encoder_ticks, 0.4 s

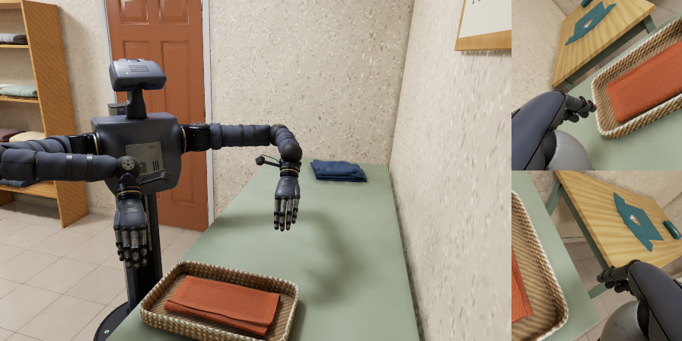R joints 104 38 -103 122 57 -85 98, 514 -123 192, 6 -1 -100, 98 -20 6, 96, tips 15 -12 123, 21 106 124, 4 106 126, -13 107 122, -28 104 102. L joints 88 73 -86 104 99 -48 -15, 550 299 193, 11 -8 -99, -74 66 -13, 96, tips 15 12 123, 21 -106 124, 4 -106 126, -13 -107 121, -28 -105 102. Torso joints 663. Base. Camera 1338 -280 691, -81 49 -33, 52 86 2
3235,2485,880,3434,2700,1076,3165,96,15,-12,123,21,106,124,4,106,126,-13,107,122,-28,104,102,3051,2881,1067,3231,3179,1500,1877,96,15,12,123,21,-106,124,4,-106,126,-13,-107,121,-28,-105,102,663,0,0,2048

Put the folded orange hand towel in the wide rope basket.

3235,2511,879,3454,2694,1093,3141,96,15,-11,123,21,106,124,4,107,126,-13,107,122,-28,104,102,3042,2936,1075,3255,3205,1498,1862,96,15,12,123,21,-106,124,4,-107,126,-13,-107,121,-28,-104,102,663,0,0,2048
